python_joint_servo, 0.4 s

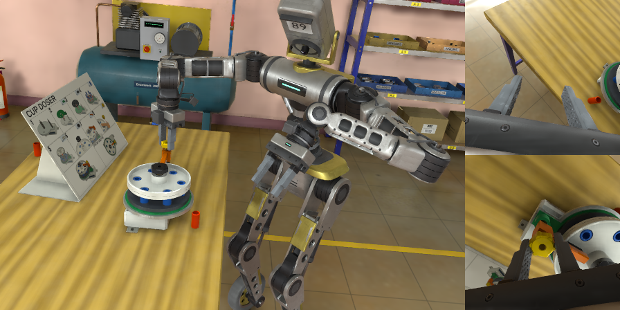R joints 85 39 -78 96 -94 99 -125, 469 -168 176, 0 0 -100, -2 100 0, 34. L joints 68 68 -57 127 -121 78 51, 479 260 241, 67 -6 -74, -8 -100 0, 60. Torso joints 424. Base. Camera 1194 853 761, -63 -64 -44, -74 67 9
right.servo_j([1.476, 0.678, -1.355, 1.673, -1.632, 1.732, -2.178])
right.gripper.move(0.034)
left.servo_j([1.189, 1.194, -0.988, 2.218, -2.113, 1.361, 0.885])
left.gripper.move(0.060)
torso.move(0.424)
base.move(0.000, 0.000, 0.000)

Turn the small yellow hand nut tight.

right.servo_j([1.460, 0.675, -1.334, 1.671, -1.641, 1.746, -1.318])
right.gripper.move(0.028)
